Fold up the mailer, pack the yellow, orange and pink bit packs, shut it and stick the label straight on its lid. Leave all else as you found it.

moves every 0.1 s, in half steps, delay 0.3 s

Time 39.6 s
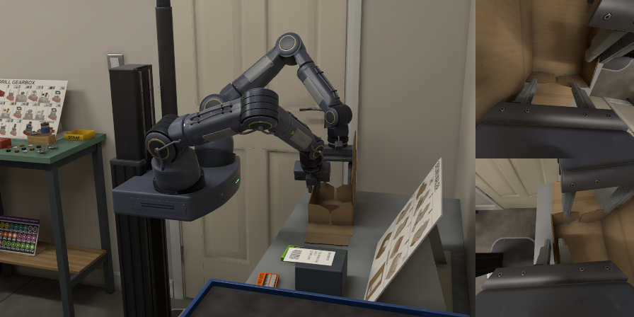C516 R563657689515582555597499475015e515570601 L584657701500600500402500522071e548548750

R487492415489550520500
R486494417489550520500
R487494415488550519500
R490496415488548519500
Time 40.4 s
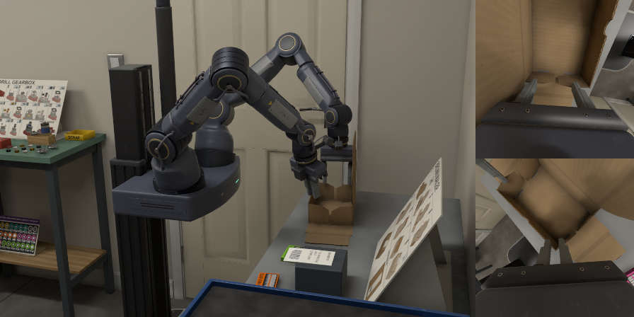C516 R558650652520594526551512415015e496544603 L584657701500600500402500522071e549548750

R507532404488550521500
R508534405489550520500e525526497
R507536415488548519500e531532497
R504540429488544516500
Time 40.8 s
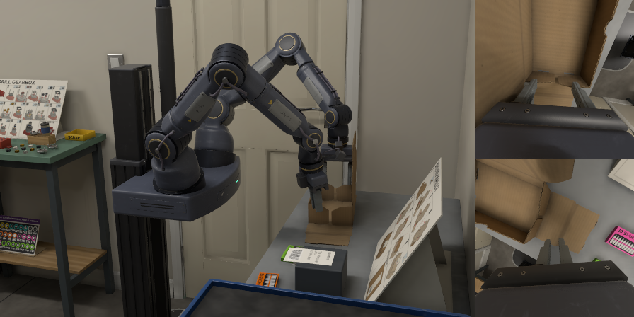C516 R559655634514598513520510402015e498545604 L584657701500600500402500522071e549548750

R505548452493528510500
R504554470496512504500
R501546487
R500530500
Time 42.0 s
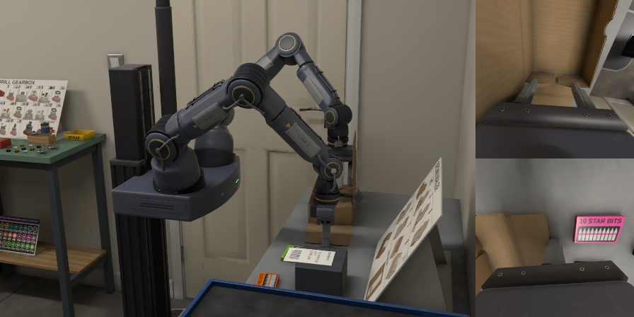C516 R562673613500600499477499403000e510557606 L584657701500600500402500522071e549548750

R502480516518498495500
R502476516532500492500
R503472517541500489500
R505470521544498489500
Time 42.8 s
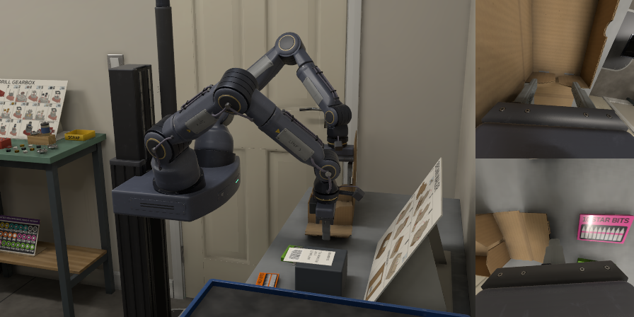C516 R563666615506596528478528407000e498560590 L584657701501600500402500522071e548548750

R509486542539496479500
R509496542535496481500
R509506542524496484500
R508512535512498487500
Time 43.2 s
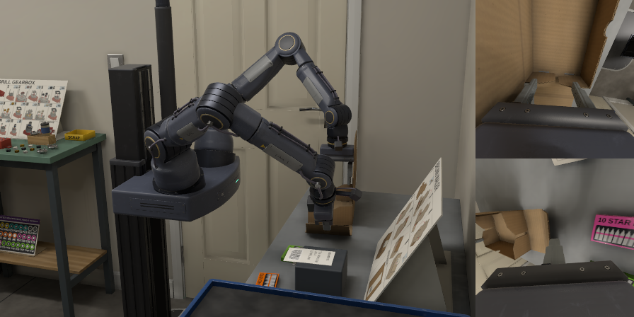C516 R564661620517584551484554417000e490566581 L584657701501600501402500522071e548548750

R503504523505498491500
hold
hold
hold
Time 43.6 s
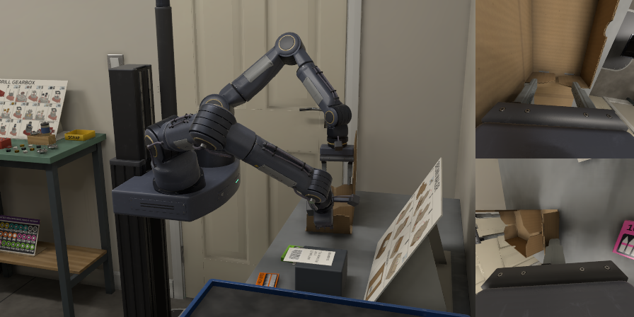C516 R566661627525571566493569428000e487577575 L584657701501600500402500522071e548548750

R500512503475502512500
R503524503449504521500
R506524506438506524500e582406602
R504526501437506525500e586422619
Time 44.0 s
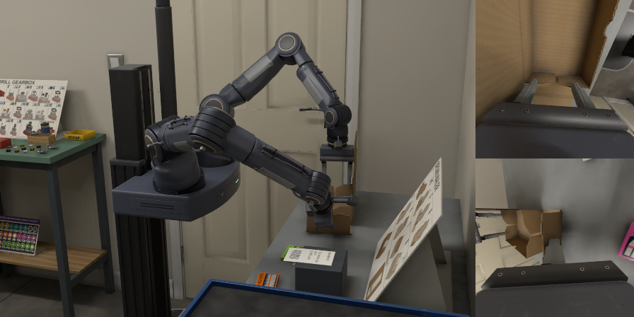C516 R566662628525572565493569428000e489574577 L584657701501600500402501522071e548548750

R504530501437504528500e593446634
R506532506441504529500
R504524507457502519500
R504516510475500509500
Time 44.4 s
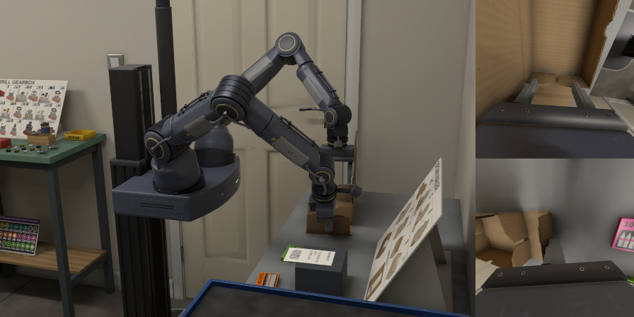C516 R567668628511596527481529406000e507558601 L584657701501600500402501522071e548548750

R503506517489500503500
R506502525
R505494524501500499500
R505486524508500497500
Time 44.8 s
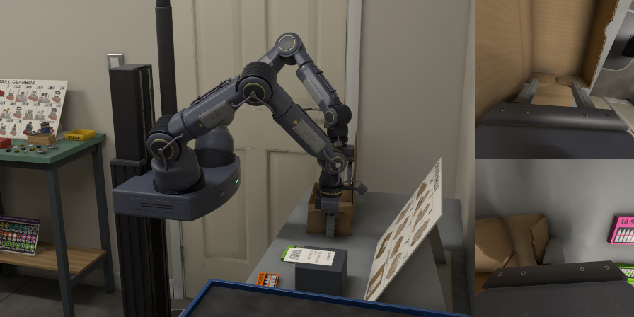C516 R567673629500600501477501403000e516557616 L584657701501600500402501522071e548548750

R506478520521500493500
R505474515531498488500
R505472518539498482500
R505472524542500479500
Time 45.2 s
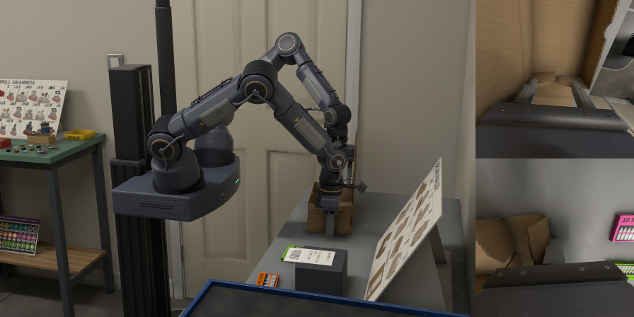C516 R568671631500600502477502403000e514556614 L583657702501600501402501522071e548547750

R508472530542498477500
R508472535543496475500
R509476539543494475500
R509478537543494475540
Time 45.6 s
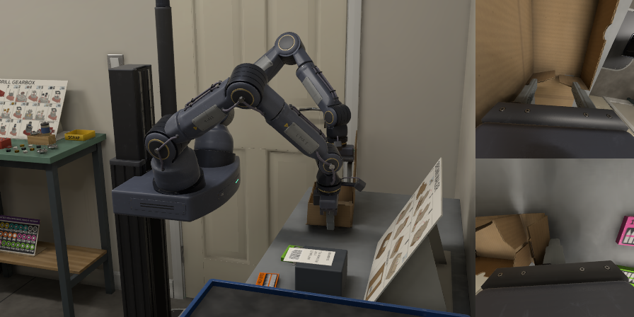C516 R568666633512595529480531407000e504558597 L583657702501600501402501522071e548547750

R509478534538494475540
R508482530528494480540
R505488521518496487540
R502494510508498494540
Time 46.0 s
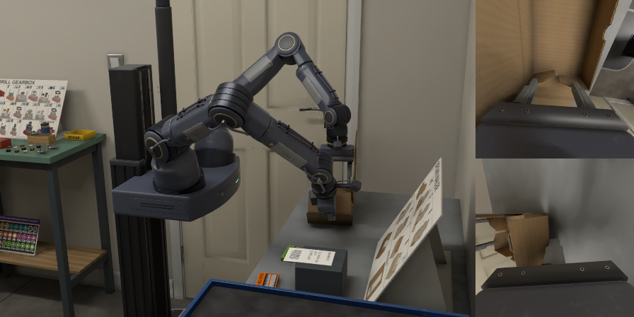C516 R570661640526578557491561421000e495571582 L583657702501600500402501522071e548547750

R500496503501500499540
R499498501500500500531
hold
hold
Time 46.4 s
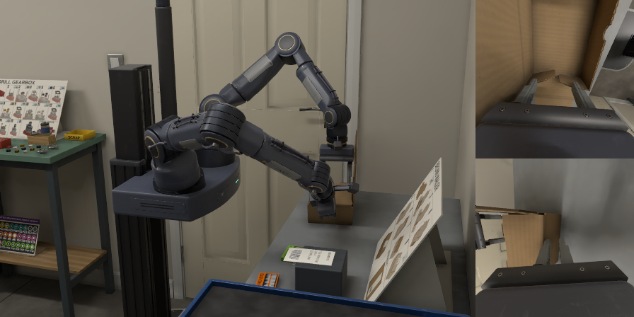C516 R571659643530569566498569428031e493576579 L583657702501600501402501522071e548547750

hold
hold
hold
hold
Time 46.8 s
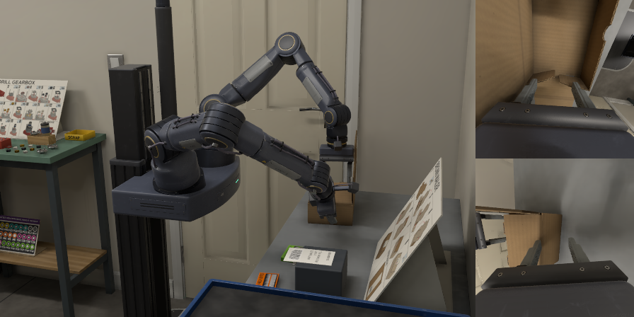C516 R571659643530569566498569428055e493576578 L583657701501600500402501522071e548547750

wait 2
R512490522500498497500 L493522504
R522482543499498496500 L493522507
R525484555499500496500 L495522509
R519494558496502496500 L495522509
R511504544482506499500 L495522509
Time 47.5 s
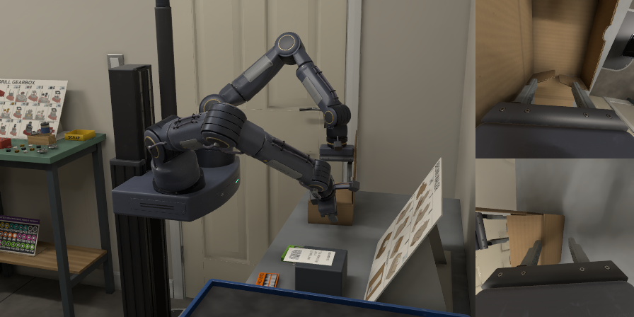C516 R573657647531569566500569428055e495575580 L583657701501600500402501522071e548547750

R503508523466510501500
R499510510459510499500
R499510507456512499500
R501510504456514499500
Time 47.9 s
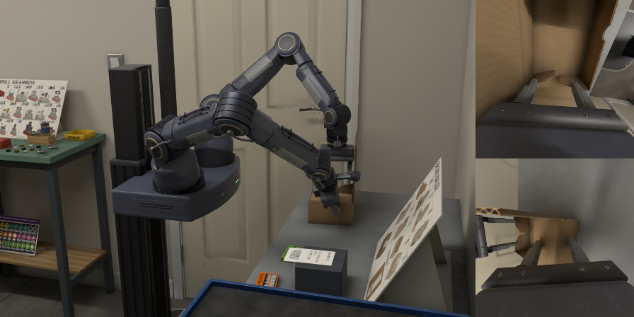C516 R576657655534576556498560420055e503566591 L583657701501600500402501522071e548547751

R503510503456514499500
R507512501458514498500
R507512501459516497500
R508512500459516497500
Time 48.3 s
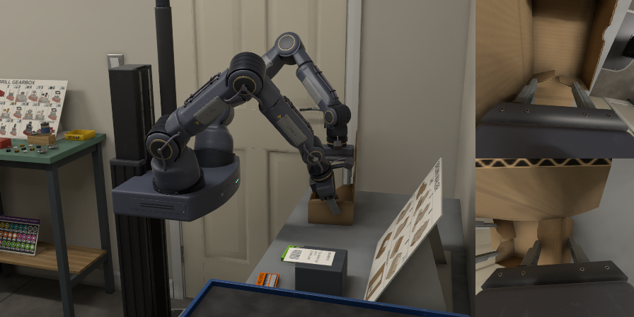C516 R576660656539589526490532406055e510546620 L583657701501600499402501522071e548547751

R510514498460514495481
R512522487473510491500
R512532476487504485461
R509526473493502482500
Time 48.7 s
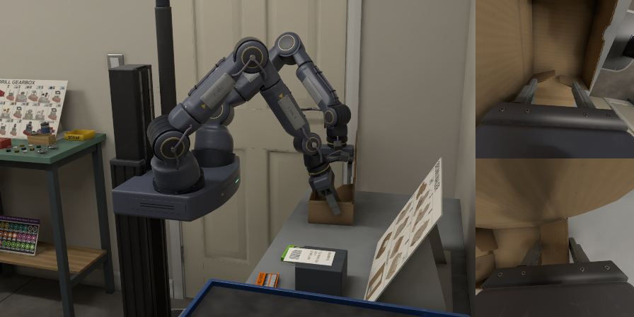C516 R578662656543590496480505402055e512543658 L583657702501600499402501522071e548547751

R505512472493502482460
R502502480495500485470
R503502486497500489500 L493522507
R503502494
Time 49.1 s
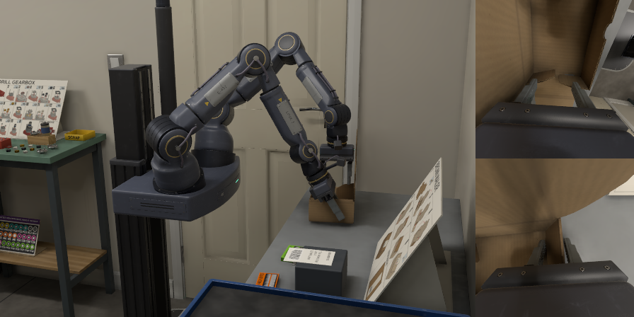C516 R581667652553584488478500402025e514549672 L584657702501600499402501522070e548547751

hold
R503498497
hold
R501506499
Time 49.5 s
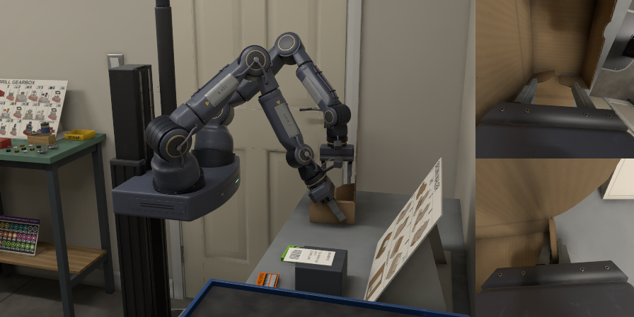C516 R581667650556582487478500402010e514550674 L584657702501600499402501522070e548547751

R501516499
R501522499
R500524500
R500530500499502499500
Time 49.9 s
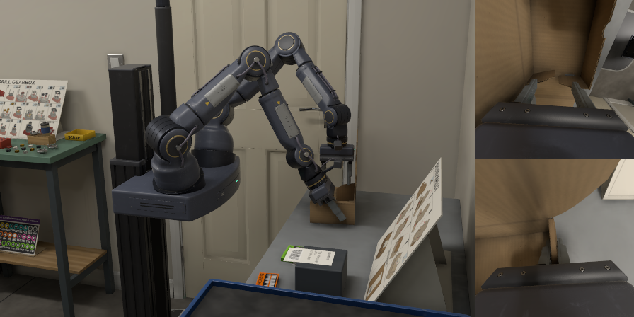C516 R581668650556582488479500402010e515551673 L584657702501600499402501522070e548547751

R500536500e515534525
Re512534525
hold
hold
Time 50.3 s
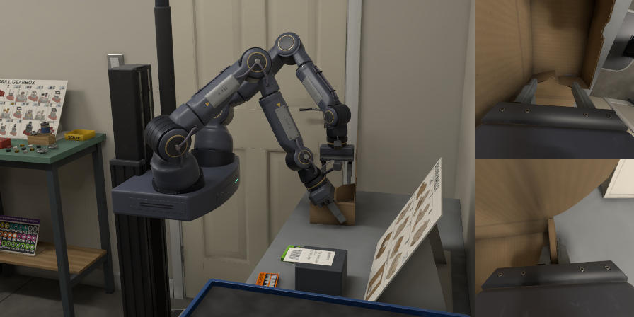C516 R581669650557581488478501402010e515552674 L584657702501600499402501522070e548548751

R500528500
R500528500497500497495 L493518507
R500524500497500497495 L490502507501500501500
R499520501500502497495 L487484510500498500500
R499518501 L486474520500486500500
